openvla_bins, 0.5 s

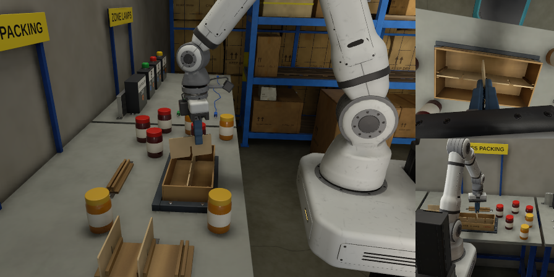R -26 2 847, 4 92 39, 19 38 -91, 2. Base. Camera 479, 2 -91 -41

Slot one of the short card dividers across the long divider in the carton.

130 117 163 130 166 142 0 128 128 128
